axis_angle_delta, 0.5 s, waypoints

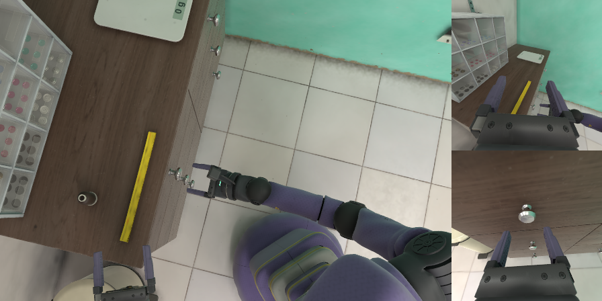R 438 115 73, 65 66 -39, 71 -70 0, 55. L 356 274 430, 91 -41 -7, -42 -91 -5, 68. Camera 333 92 1098, 12 -8 -99, -53 -85 0

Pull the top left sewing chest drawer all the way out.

right position: 3.5 3.3 -0.6; rotation: -0.26 0.24 -0.93 0.6; gripper: 5.2
left position: 0.0 0.1 0.0; rotation: 0.61 -0.78 -0.12 0.1
